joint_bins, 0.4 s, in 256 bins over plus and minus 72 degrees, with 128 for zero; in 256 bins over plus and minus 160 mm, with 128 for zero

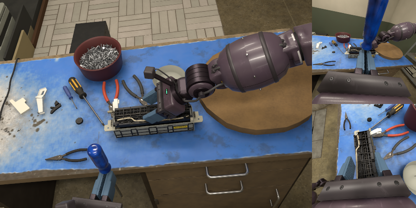R joints 65 58 -75 85 -105 14 -2, 738 -199 97, 59 54 -60, 70 -71 4, 53. L joints 36 39 -36 112 -120 15 -13, 609 37 235, 55 -84 -1, -84 -55 0, 4. Torso joints 215. Camera 329 103 801, 47 -37 -80, -73 -67 -11

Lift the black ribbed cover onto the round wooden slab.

129 136 134 138 123 135 137 119 128 128 128 128 128 128 128 1 128
